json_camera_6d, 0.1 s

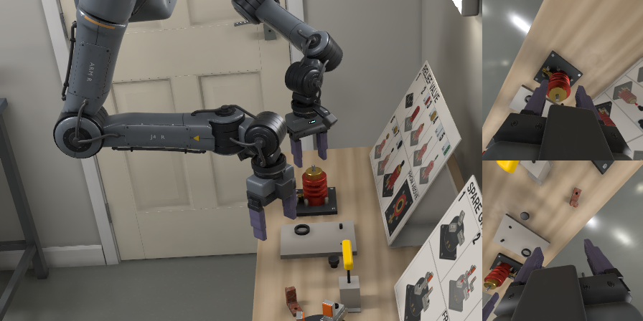R 70 128 1577, 11 86 49, -69 42 -59, 82. L 168 -8 1862, 11 86 49, 91 -28 29, 56. Base. Camera 1043, -11 -86 -49
{"right": {"position": [0.070, 0.128, 1.577], "rotation": [0.715, 0.275, -0.643, -0.691, 0.420, -0.588], "gripper": 0.082}, "left": {"position": [0.168, -0.008, 1.862], "rotation": [-0.389, -0.415, 0.823, 0.914, -0.283, 0.289], "gripper": 0.056}, "base": [0.000, 0.000, 0.000]}

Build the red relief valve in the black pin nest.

{"right": {"position": [0.115, 0.144, 1.599], "rotation": [0.639, 0.318, -0.700, -0.762, 0.390, -0.518], "gripper": 0.042}, "left": {"position": [0.161, -0.033, 1.889], "rotation": [-0.527, -0.366, 0.767, 0.842, -0.345, 0.414], "gripper": 0.056}, "base": [0.000, 0.000, 0.000]}
